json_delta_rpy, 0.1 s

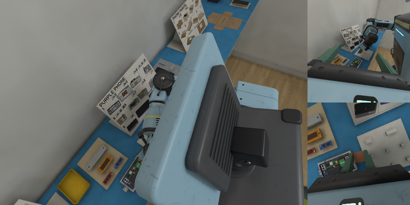R 411 2 940, 43 -16 -89, -35 -94 0, 30. L 341 329 1188, 29 -94 -16, -95 -26 -16, 110. Base. Camera 218 132 1760, 26 -43 -87, -92 -37 -10

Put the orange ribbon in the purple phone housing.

{"right": {"position": {"x": 4.4, "y": 22.6, "z": -3.7}, "rotation": {"roll": 0.0, "pitch": -0.5, "yaw": 2.2}, "grip": 0.25}}
